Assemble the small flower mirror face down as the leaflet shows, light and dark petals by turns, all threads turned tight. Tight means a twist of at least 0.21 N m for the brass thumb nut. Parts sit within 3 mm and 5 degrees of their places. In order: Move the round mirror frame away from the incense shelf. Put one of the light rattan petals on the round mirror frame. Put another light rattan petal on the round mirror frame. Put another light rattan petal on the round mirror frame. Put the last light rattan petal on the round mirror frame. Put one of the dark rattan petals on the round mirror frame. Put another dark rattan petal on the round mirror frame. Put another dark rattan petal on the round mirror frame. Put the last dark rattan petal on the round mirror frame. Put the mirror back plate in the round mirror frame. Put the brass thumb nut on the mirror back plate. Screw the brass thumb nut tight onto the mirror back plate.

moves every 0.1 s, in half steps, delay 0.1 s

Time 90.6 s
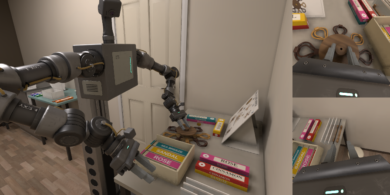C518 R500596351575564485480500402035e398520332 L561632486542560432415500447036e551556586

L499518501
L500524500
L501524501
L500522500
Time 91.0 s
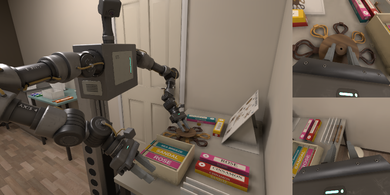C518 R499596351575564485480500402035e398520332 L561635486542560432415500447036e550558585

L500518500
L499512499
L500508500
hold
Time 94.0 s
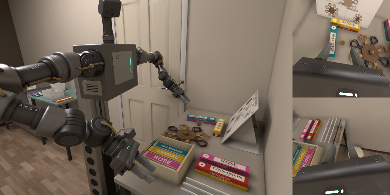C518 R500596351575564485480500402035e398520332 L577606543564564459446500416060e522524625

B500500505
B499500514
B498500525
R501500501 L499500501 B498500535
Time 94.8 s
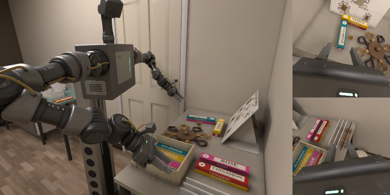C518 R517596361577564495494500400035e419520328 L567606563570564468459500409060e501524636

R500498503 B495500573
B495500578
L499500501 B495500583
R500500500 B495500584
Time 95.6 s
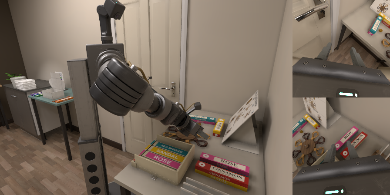C518 R561596410571564529538500408035e486521337 L517606614576564502503500400060e426524650

B495500574
B495500570
B496500562
R500500497 B497500555
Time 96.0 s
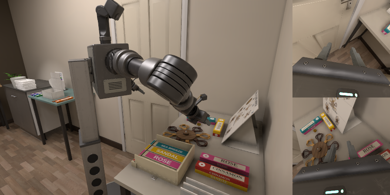C518 R573596440563564544557500418035e516521352 L486606629574564519525500403060e389524645

L501500499 B497500545
L504500498 B497500536
R500500497 B498500527
B499500516
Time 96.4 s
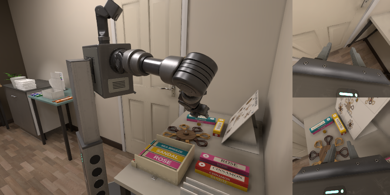C518 R577596460556564552568500427035e533521365 L465606635571564529538500407060e367525637

R500500497 L503500500
hold
hold
hold
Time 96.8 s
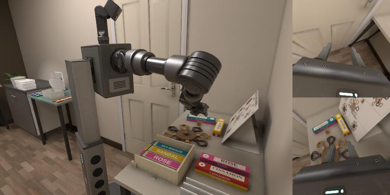C518 R577596464555564554570500429035e536520368 L461606636570564531541500409060e363525635

hold
R500502506
R507514525492498503500
R516530549486494506504
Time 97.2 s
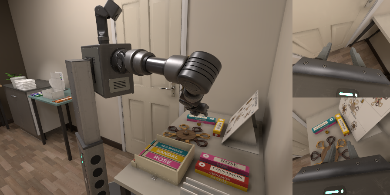C518 R577596464555564554570500429035e536521368 L461606636570564531541500409060e363525635

R522538565479492511500
R524542569475490513500
R524542572472488513503
R525552584464484516500
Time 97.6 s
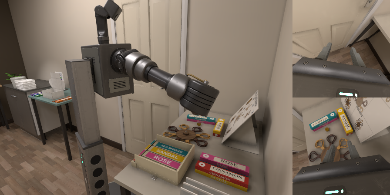C518 R581603475548573548574496433039e541544378 L461606635570564531540500409060e363525635

R525558598456480522503e599556687
R529562609452476527500e604508705
R530562607453474528500e591466702
R530558602456474528500e571446697
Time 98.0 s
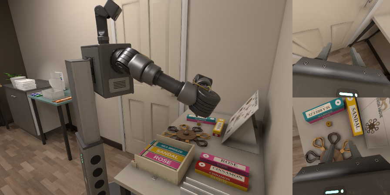C518 R586614494531589532583491445045e558556411 L461606635570564531541500409060e363525635

R528550595462476528500e547440694
R526544585469480523500e523442684
R524540575476484518500e500450666
R524538567481488515500e481462663
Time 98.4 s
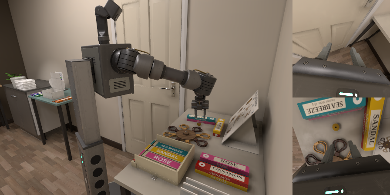C518 R591625513509599510592495462045e569545450 L461606636570564531541500409060e363525635

R520544550488492511500e470484636
R515548532492496506500
R508538512
hold
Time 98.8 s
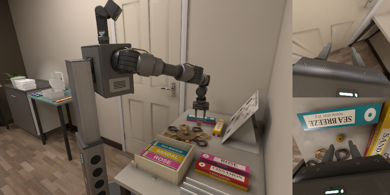C518 R595633524500600500595500469045e563541478 L461606636570564531541500409060e363525635

hold
R500502497500500500500
hold
hold
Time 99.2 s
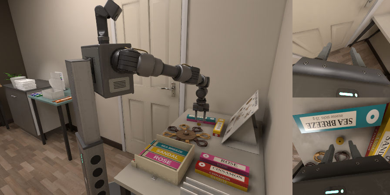C518 R596636525500600500595500469045e561542481 L461606635570564531540500409060e363525635

hold
R497514500 L516504476500502500500
R494530500 L531508450500506500500
R493540502 L548512425499508499500
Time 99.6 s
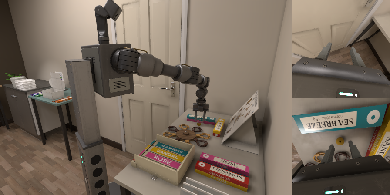C518 R595637525500600500595500469045e561543482 L462606635570564531540500408060e364525636

R497538503 L553516416499510499500
R499530501 L557516409499512499500
R500522500501500499472 L557516409500514497500e586562512
R500510500 L556516408500514497500
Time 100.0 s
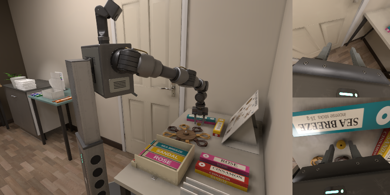C518 R594644525500600500595500469045e557548486 L472609619572564525534499406060e377534640

L556516408500514497503
L557516409500514497500
L558516407500516497500e580574483
L558516407498518496500e581570476
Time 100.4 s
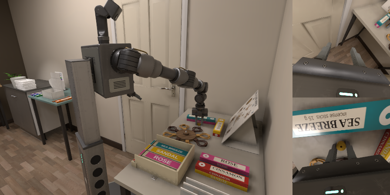C518 R594645525500600500595500469028e557548486 L483612600576563518525499403063e394549639

L557514409498518496500e576564472
L556516408498516496500e574564465
R500496500 L556516408501516496500e573560463
R499474499500498500500 L556516408500518494500e576550460
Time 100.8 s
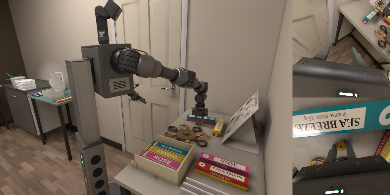C518 R594645525500600500595500469028e557548485 L495616582579561509513497401063e410562634

R493448493499496501500 L556514408500518494503
R480426477499488501500 L554514409500518494500
R462420458500478500500 L552514412501516496500
R442432432500468500500 L553514413500516494500e571522459
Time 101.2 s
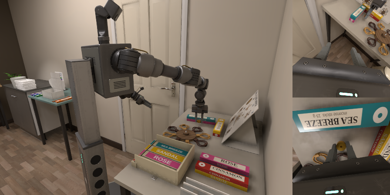C518 R593637524500600500596500473028e563543478 L506619564581558499501497400066e424572626

R423454415500460500500e538456379 L554512409500516494500e575516457
R412472403499458501500e529448389 L554512409500518494500
R406478401499456504500 L554516409500518494500
R409480403499460504500e509472406 L554516409500516494500
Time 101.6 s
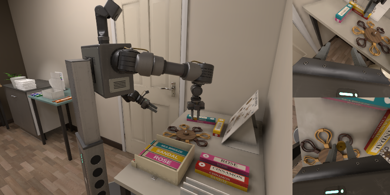C518 R580627509502600500600498497028e571534454 L518622546583555490489498401066e439576617

R415482409499464501500e504472418 L554514409500516494500
R433494425499474501500e501478442 L554514406500516494500
R452508446499484501500 L554516409500516494500
R473512473 L554514409500514494500
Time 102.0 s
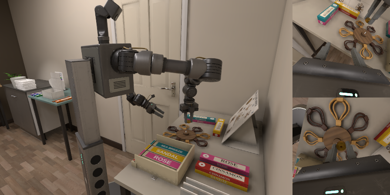C518 R564623491501600501598499521028e572529437 L529625528583552481478498402066e451579605

R490506491 L556514410500514494500
L556516410500512494500
L556514410500512494500
L553514411500512494500
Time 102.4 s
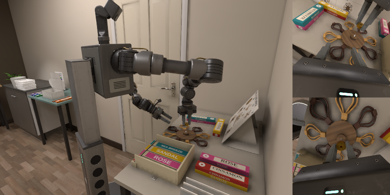C518 R561625488501600500597499524028e572530434 L540628510583548473469499405066e461582591

L550516414498510496500
L539528435500506497500
L521538465501504499500
L506532490
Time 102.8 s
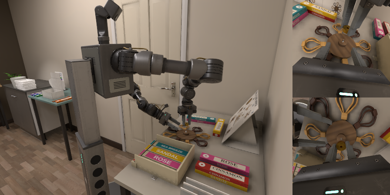C518 R561625488501600500597499524028e572530434 L550632493583546467463500407066e468584575

R499500501500498500500 L500514500
L499502501
hold
hold
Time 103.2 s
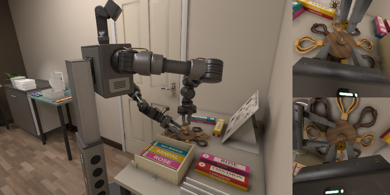C518 R560625488501600500597499525028e572530434 L551636492583545466462501407066e468585571

R500510500 L500506500
R499520499 L500510500
R499530499 L500514500
R500532500 L499512499
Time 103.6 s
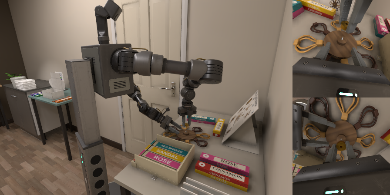C518 R560627488500600500597500524028e572531435 L551637492583546467462501407066e468585571

R500530500 L499510499
R500522500 L500508500
R500516500 L500506500
R500510500 L500508500
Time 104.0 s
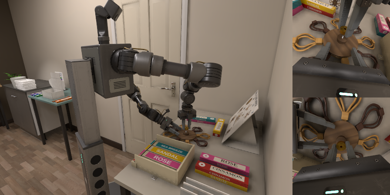C518 R561633487500600500597500525028e571535435 L551639491583546467462501407066e467586570

R500508500 L500510500500500500500
R500508500 L501512501
R500510500
R501510501
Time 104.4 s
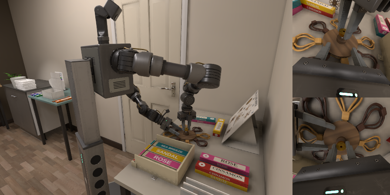C518 R560635487501600500597499525028e571536435 L551640491583544466462500407066e467586569

R500512500
R500510500
R500506500
hold
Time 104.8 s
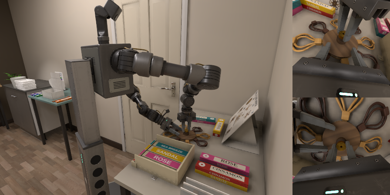C518 R560637488501600500597499525028e571537436 L552640491583544466462500407066e467586569

hold
R500502500500550500500
R500504500500598500500
R500504500500624500500
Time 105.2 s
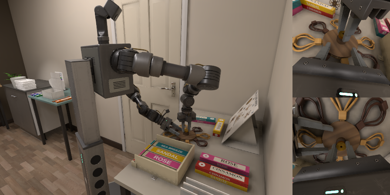C518 R560637487501600500600499504028e570538436 L552640491583544466462500407066e467586569

R501504499500626500500e496514496
R501504499500628500500
R501504499500628500500
R501504499501628501500
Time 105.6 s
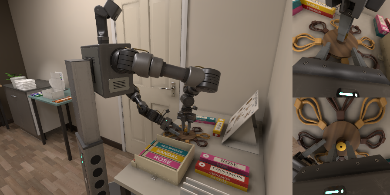C518 R560637488501600499568499427028e570541435 L552640491583544466462500407066e467586569

R501504499501630501500
R501504499500630500500e497510495
R501504499499628501500
R501504499501628501500e501494501
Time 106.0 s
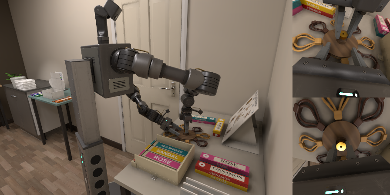C518 R560637488500600500488500401028e569544433 L552640491583544466462500407066e467586569

R501504499501630501500
R501504499500628503500
R501504499499628501500e497510495
R501504499499628501500e501498501
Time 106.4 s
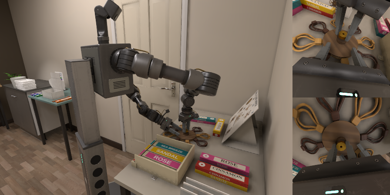C518 R560637488500600500416500446028e568544433 L552640491583544466462500407066e467586569

R501504499499628501500
R500504500500628500500
R500504500501628501500e499502499
R500504500501630501500e503490500
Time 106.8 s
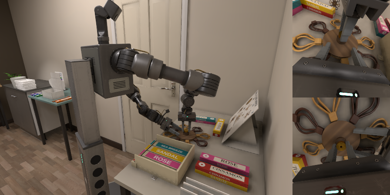C518 R560637488500600500404500530028e568545432 L552640491583544466462500407066e467586569

R500504500501624501500
R500504500500604503500
R500504500501576501500
R500504500501542501500
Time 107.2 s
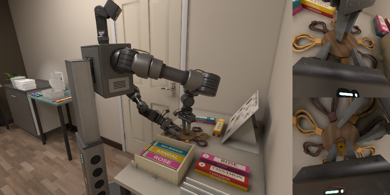C518 R560637488500600500452500588028e568545432 L552640491583544466462500407066e467586569

hold
hold
hold
R500504500501502501510
hold
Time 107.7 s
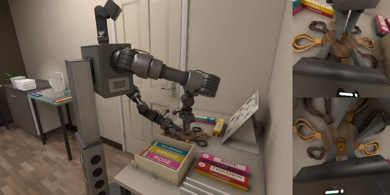C518 R560637488501600500463500593028e568546432 L552640491583544466462500407066e467586569

hold
hold
R501498499500474500500
R501496499497428500500
